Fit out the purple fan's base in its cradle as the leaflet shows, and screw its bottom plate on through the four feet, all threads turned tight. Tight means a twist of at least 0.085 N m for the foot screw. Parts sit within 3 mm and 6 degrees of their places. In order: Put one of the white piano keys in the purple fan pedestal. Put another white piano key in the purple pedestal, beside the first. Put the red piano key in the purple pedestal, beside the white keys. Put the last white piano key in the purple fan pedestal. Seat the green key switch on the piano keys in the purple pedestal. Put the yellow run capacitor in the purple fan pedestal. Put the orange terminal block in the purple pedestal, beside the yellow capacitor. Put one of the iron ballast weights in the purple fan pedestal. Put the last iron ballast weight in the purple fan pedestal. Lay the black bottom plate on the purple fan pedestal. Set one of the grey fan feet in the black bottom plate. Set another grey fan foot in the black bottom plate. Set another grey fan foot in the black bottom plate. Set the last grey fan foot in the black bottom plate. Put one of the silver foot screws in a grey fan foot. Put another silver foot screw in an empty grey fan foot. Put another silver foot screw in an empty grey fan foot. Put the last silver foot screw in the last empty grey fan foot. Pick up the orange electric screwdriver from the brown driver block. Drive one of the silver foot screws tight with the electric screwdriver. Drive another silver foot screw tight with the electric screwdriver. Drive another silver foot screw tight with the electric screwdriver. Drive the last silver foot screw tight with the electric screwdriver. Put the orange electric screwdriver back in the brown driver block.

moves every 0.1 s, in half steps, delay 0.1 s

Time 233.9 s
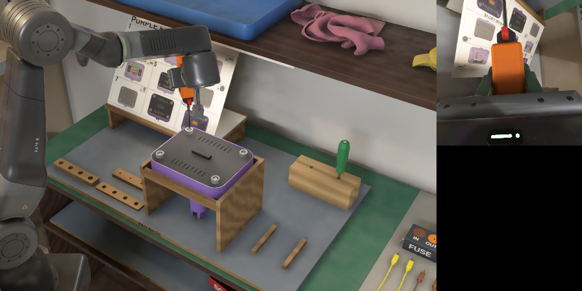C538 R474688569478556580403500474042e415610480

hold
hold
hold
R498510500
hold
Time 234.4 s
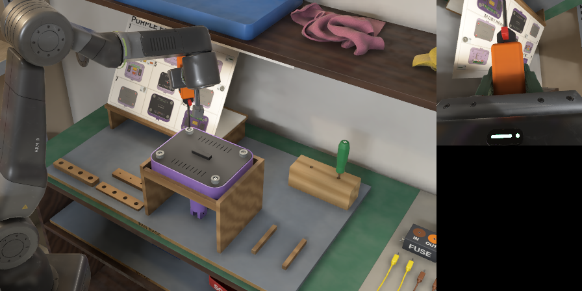C538 R474689569478556580403500474042e416610480

R498510502
R498510502
R498510502
hold
R498510500
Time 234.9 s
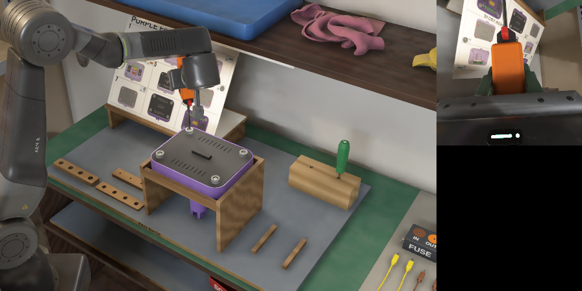C538 R474689569478556580403500474042e416610480

R498510500
R498512502
hold
hold
hold
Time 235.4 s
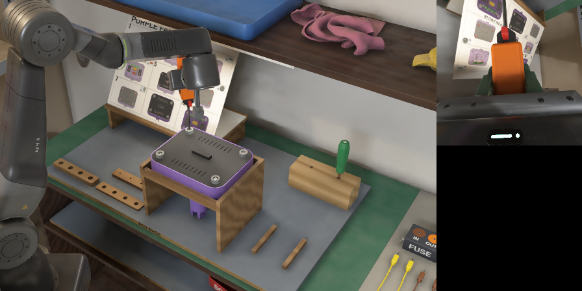C538 R474690569479556580403500474042e416610480

R498510500
R498510500
hold
hold
R500510502
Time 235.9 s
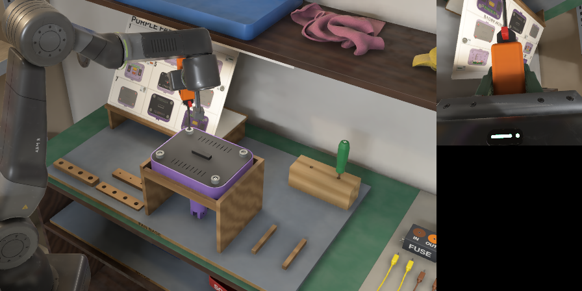C538 R473690569478556580404501473042e416610480

hold
hold
hold
hold
hold
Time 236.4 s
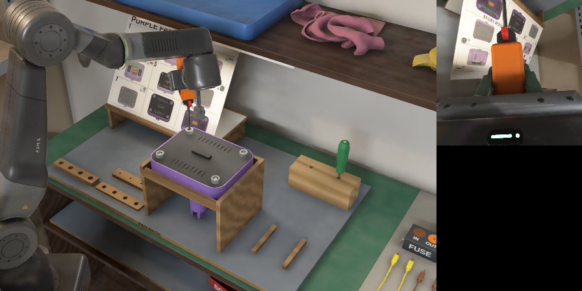C538 R473690569477556580404501472042e416610480

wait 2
R500504502
R498498502500502498500
R496498500500490498500
R494496497500478498500
R496494498500482500500
R496490498
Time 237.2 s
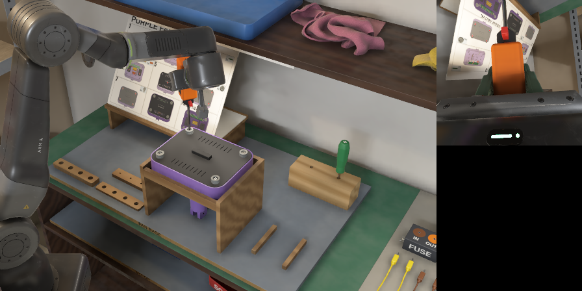C538 R473690569471556578406500465042e418611481

R496484498
R496484498
R498490498
hold
hold
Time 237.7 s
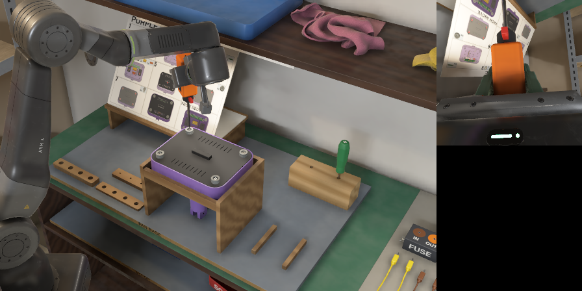C538 R473687569469556577407500462042e418611481

R498480498
R502468498500502498500
R512474495501504494500
R527492494501508490500
R551514491503514486500
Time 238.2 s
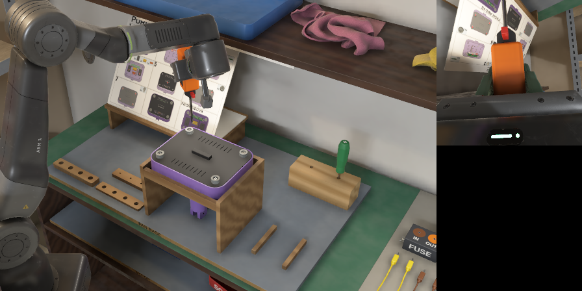C538 R475683569472557577407503464042e417611480

R569532488504520482500
R583544488502526482500
R591548488501530484500
R598550487503532490500
R600550487505534494500
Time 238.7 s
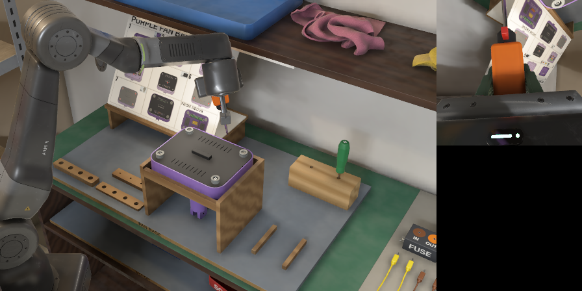C538 R497694566498557582403517486042e423613481

R599546489506536499500
R597540491508538503500
R595534489509538507500
R591532488509536507500
R591528488511534507500
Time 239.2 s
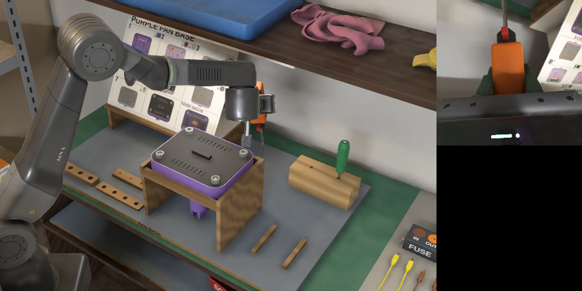C538 R524706564524552582403515520042e436621485

R591524488516534505500
R593524488518534506500
R594526486518532504500
R587528492518528504500
R579528497518524502500
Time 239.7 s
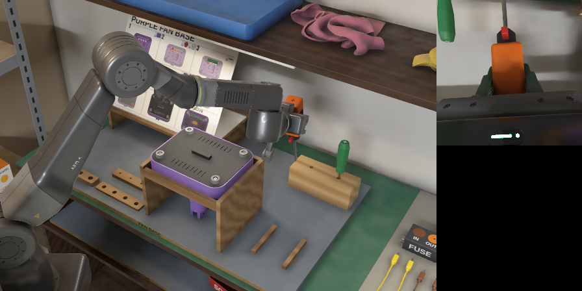C538 R550714561546543578413505549042e450631487

R554526507512516501500
R529520513506506501500
R511508509
R502500502
hold
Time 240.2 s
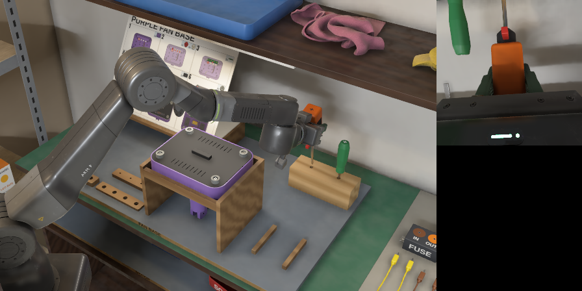C538 R561720563553538576418500557042e459641489

hold
R501508506496502504500
R507520515491502507500
R508524519489500509500
R511518515487500507500
R509514515487500507500
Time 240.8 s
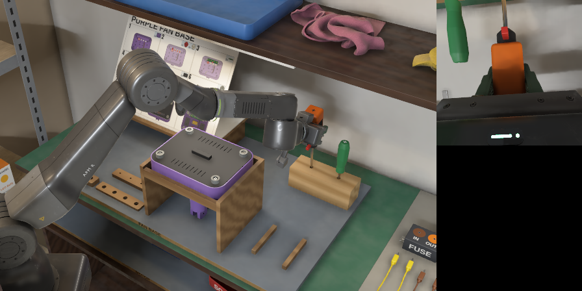C538 R562724566551544574418499557042e460644493

R507516515489502507500
R507524511491502507500
R505532507491500505500
R502534502494500503500
R500536500
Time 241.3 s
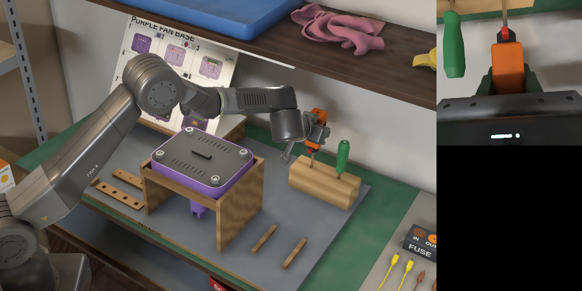C538 R565731569548555568418500558042e461650499

R498532500
R498528498
R498514498
hold
hold
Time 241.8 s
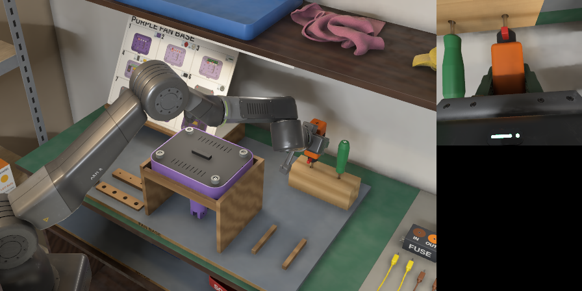C538 R565740570548556568418500558042e464654501

R498498498500500500520
hold
hold
hold
hold
hold
